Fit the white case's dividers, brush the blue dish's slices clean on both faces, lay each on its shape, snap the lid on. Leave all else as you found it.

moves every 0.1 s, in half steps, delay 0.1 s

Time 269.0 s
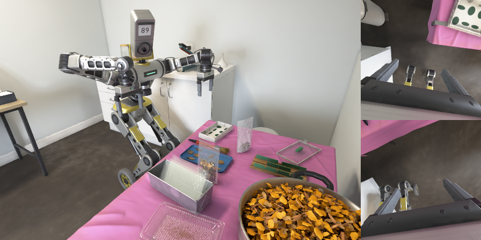C525 R437592477500600500437500422110e368538498 L531595547500600500437500422110e537551618

hold
L504494493497502498500
L515486481493506493500
L530472462485510486500
L546458441478516479500
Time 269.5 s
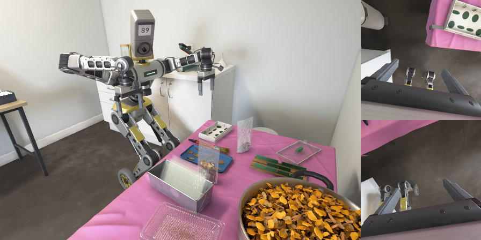C525 R437592477500600500437500422110e368538498 L535592543506600494434499425110e536550617

L556448429473518472500
L555444426471520471500
L545452439476516475500e487482487
L533468457483510482500
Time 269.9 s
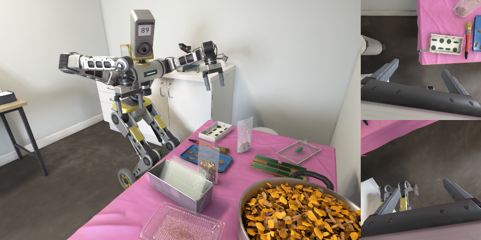C525 R437592477500600500437500422110e368538498 L546580528522594473424499435110e533546613

L518482476489506491500
hold
L501500498
hold
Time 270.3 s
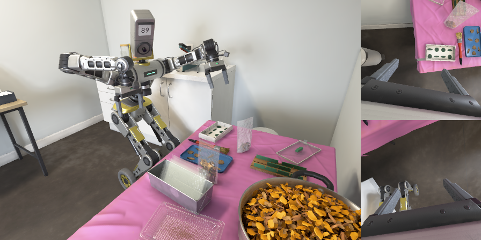C525 R437592477500600500437500422110e368538498 L548578525525591468423500437110e532546612

L500500500
R500496500 L500496500
R500486500e500486500 L500486500e500484500
R500472500e500470500 L500472500e500468500
R500460500e500460500 L499458502e500458500
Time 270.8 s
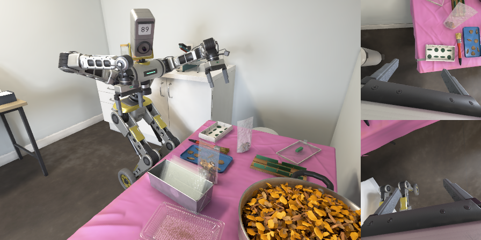C525 R437589477500600500437500422110e368534498 L548575525525591468423500437110e532542612

R500450500e502456501 L500450500e498456499
R500446500e501454503 L500448500e497454498
R500454500e501458503 L500454500e498458499
R500464500e500462500 L502464501e500464500
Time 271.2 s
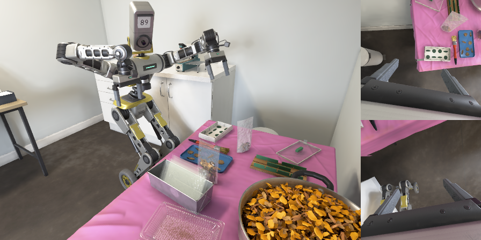C525 R437578477500600500437500422110e368525499 L548564525525591468423500437110e532533612

R500466500e500464500 L500466500e500464500
R500466500e500464500 L500466500e500464500
R500464500e500464500 L500464500e500464500
R500464500e498464499 L500464500e500464500
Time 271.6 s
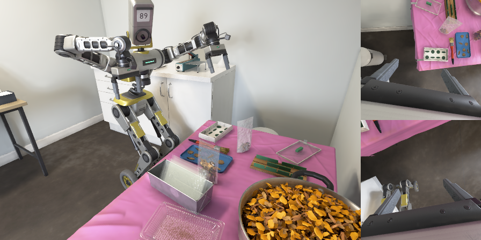C525 R437570477500600500437500422110e368517499 L548556525525591468423500437110e532525612

R500464500e498464499 L500464500e500464500
R500464500e500462500 L500464500e500464500
R500466500e500464500 L500466500e500464500
R500470500e498466499 L500470500e502466501
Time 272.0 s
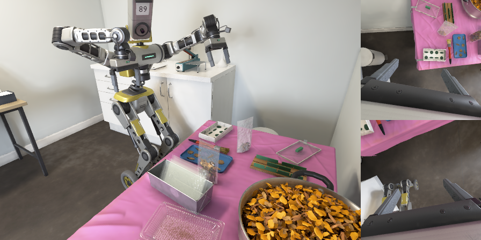C525 R437562477500600500437500422110e368509499 L548548525525591468423500437110e532517612

R500482500e498474496 L500480500e503472502
R500494500
hold
hold
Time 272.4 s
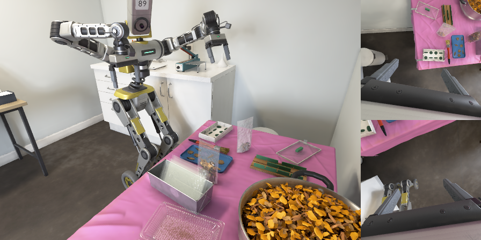C525 R437560477500600500437500422110e368505498 L548546525525591468423500437110e532513612

hold
hold
B500500499
B501500494
B502500486
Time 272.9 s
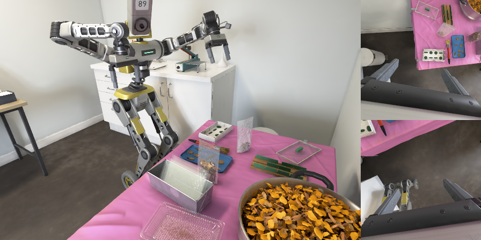C525 R436560477500600500436500423110e367505499 L548546524525591468422500437110e533513611

B503500478
R498500499 B503500471
L498500499 B504500463
B505500456
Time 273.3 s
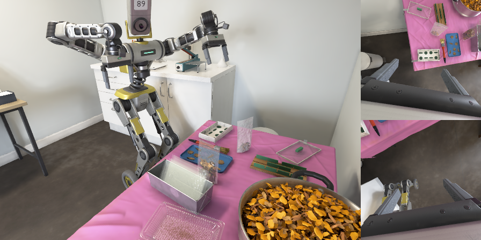C525 R426560476500600500430500429110e359505503 L541546513522591466417500444110e534513601

R498500499 B507500449
B507499443
B508499438
L498498499501502498500 B508499433
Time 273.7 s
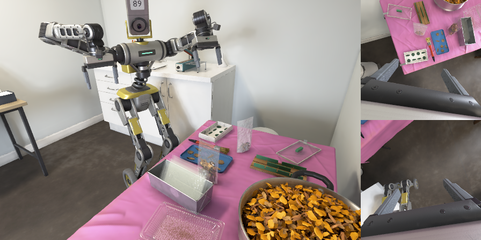C525 R405560475500600500419500442110e344506514 L525546492516591463409500459110e533513580

R499500502 B509500429
L498500499 B509500425
B509499422
B509499420
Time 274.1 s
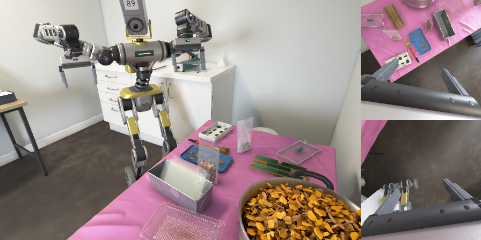C525 R378560481500600500408500462110e327506532 L499546469508592460402500482110e526513553

B510499419
B510500419
B510500420
B510499420
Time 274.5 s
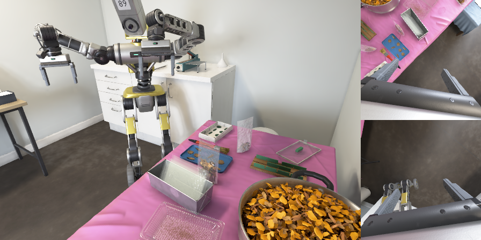C525 R351560493500600500401500486110e315506556 L465546452498592460400500507110e512513527

B510499422
B509499425
B508499429
B508500433
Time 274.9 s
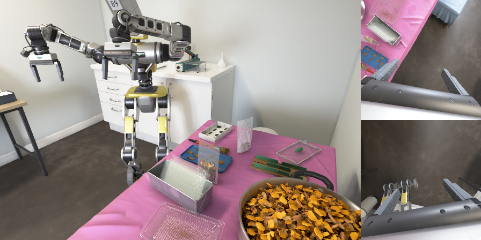C525 R329560511500600500400500509110e308506580 L430546444488592461405500530110e494513506

B508500437
B507500443
B506499449
L502498501 B505499456
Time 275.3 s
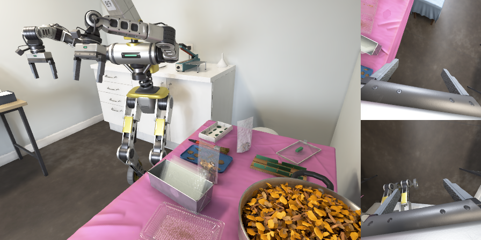C525 R316560527500600500404500527110e308506599 L403546443482592464412501547110e477513493

R501500498 L503500499 B505500463
B504500470
B503500478
B502500486
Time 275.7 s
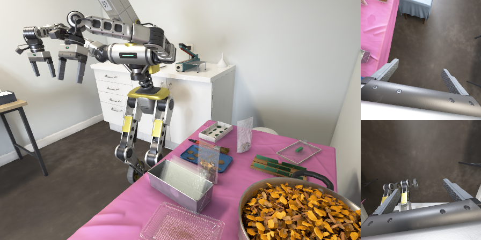C525 R310560537500600500407500536110e309506609 L389546445478592466416501555110e467513487

R501500498 L503498499 B501500494
B503500499
B510500500
R498500499 B520500500
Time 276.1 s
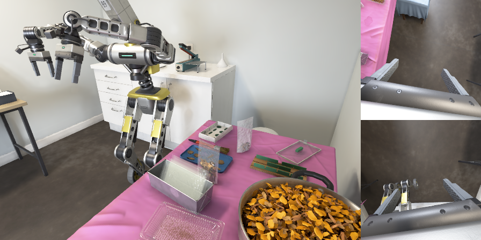C525 R309559536500600500407500537110e308505608 L387545444478591466417500556110e466513485

B530500500
B538500501
B545500501
L498502499500498500500 B551500501
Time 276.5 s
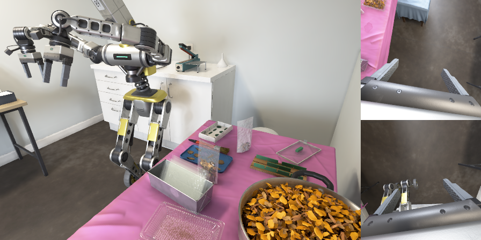C525 R303559521500600500407500537110e302505593 L382545429478591466417500556110e460513470

B557500501
B562500501
B565500501
B567500501
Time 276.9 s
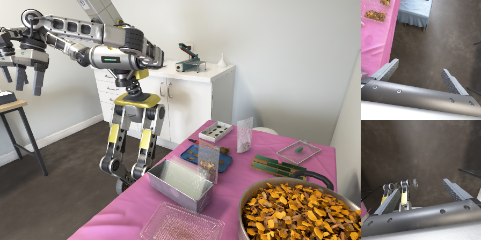C525 R293560495500600500407500537110e292505568 L372545403478591466416500555110e450513445

B568500501
B567500501
B566500501
B564500500
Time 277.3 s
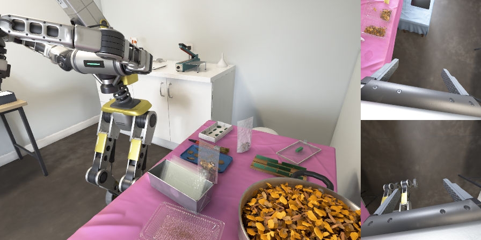C525 R282560467500600500407500536110e281505539 L362546375478591466416500554110e440513417

B560500500
B554500501
B548500501
B542500501
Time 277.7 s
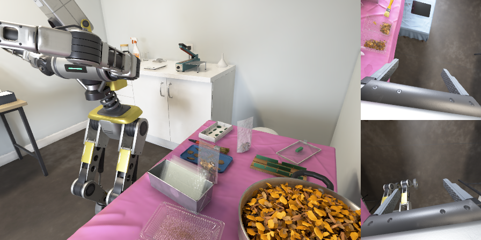C525 R274560444500600500407500536110e272505516 L353546352478591466416500554110e431513394

B534500501
B526500500
B517500500
B508500500
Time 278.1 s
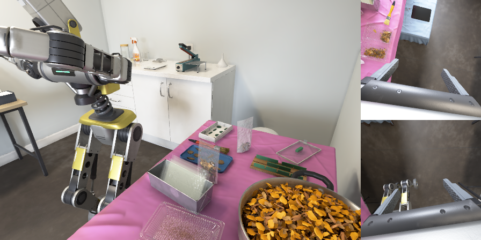C525 R269560432500600500407500536110e268505504 L349546341478591466416500554110e427513383

B501500502
B500500507
B500500514
B501500521
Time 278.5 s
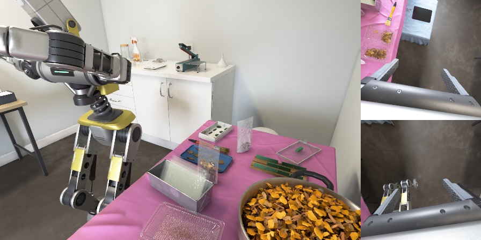C525 R270560429500600500406500534110e267505501 L352545340479591465415501552110e429513383

R501500498 L503500499 B502500528
B503500534
B503500540
B503501546
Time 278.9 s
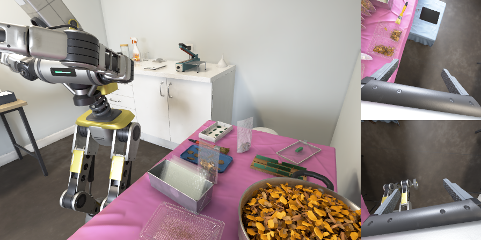C525 R276560416500600500403500524110e266505488 L366546336483591463410500543110e439513387

L503500499 B503501551
R501500498 B503500556
R501500498 B503500561
B503500565
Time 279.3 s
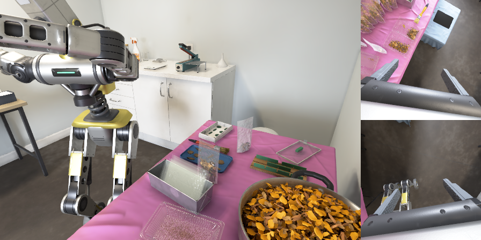C525 R289560397500600500400500507110e267505465 L392545332489591461404500527110e454513396

B504500569
B504500573
B504500576
B504501578
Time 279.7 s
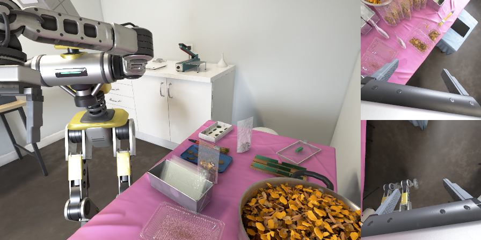C525 R310560375500600500401500485110e273505437 L425546335498591459400500505110e472513410

B505501580
L502500501 B505500582
B504500583
R500500500 B504500583
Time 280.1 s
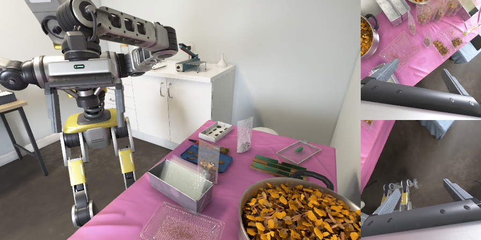C525 R340560356500600500408500461110e288505407 L461546347508591460402500480110e487513432

B504500583
B505500582
B505501581
B504501579
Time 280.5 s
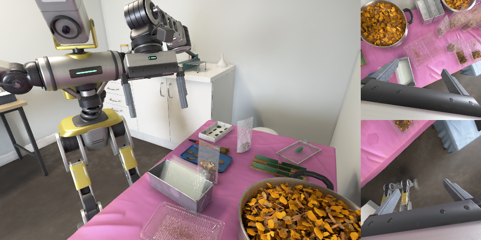C525 R373560346500600500421500439110e311505382 L492546367518591464410500456110e497513456

B504500576
B504500573
B504500570
B504500567
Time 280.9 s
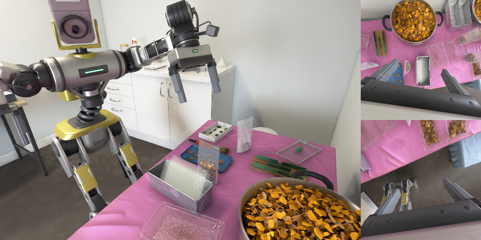C525 R404560344500600500437500422110e335505365 L516546392526591469422500437110e500513479

L500500500 B503500562
B503501557
L498500499 B503501552
B503500547
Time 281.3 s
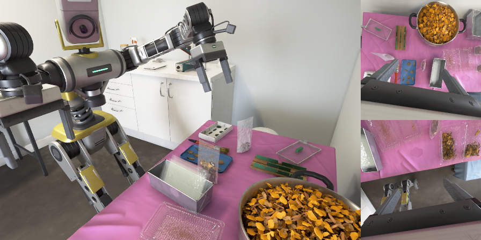C525 R429560348500600500452500412110e357505356 L530546415531591474435500424110e498513498

R498500499 B502500541
B502500535
L498500499 B502500529
B501500523
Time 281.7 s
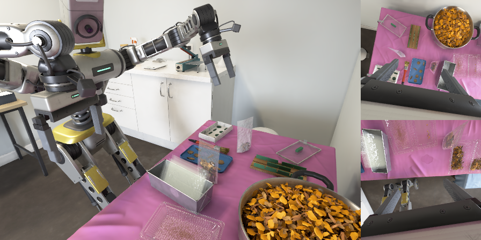C525 R443559352500600500462500408110e371505352 L536546430534591477444500417110e496513509

R498500499 L499500497 B500500516
B500500509
hold
hold
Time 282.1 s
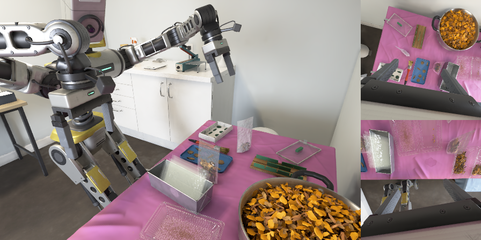C525 R447559354500600500465500406110e375505351 L537546434535591479447500415110e494513512

hold
hold
hold
B500500501
B501500507
